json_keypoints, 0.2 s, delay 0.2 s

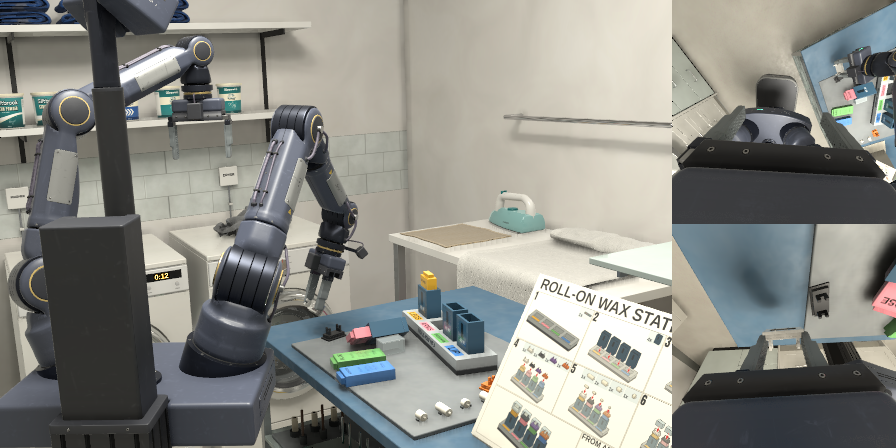R 423 -287 85, -18 31 -93, -85 -53 -1, 47. L 373 -56 457, 0 0 -100, 0 -100 0, 110. Base. Camera -1294 -471 622, 98 7 -20, 6 -100 -4
{"right": {"points": [445.0, -323.5, 196.8, 452.0, -268.9, 85.0, 395.0, -304.5, 84.2]}, "left": {"points": [373.6, -55.8, 577.3, 373.5, -120.6, 457.2, 373.5, 9.4, 457.4]}, "base": [0.0, 0.0, 0.000]}

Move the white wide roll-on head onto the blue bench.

{"right": {"points": [472.5, -343.6, 164.3, 460.2, -263.7, 70.5, 408.1, -296.1, 69.8]}, "left": {"points": [373.7, -56.0, 577.2, 373.6, -120.9, 457.2, 373.6, 9.1, 457.3]}, "base": [0.1, 0.1, 0.000]}
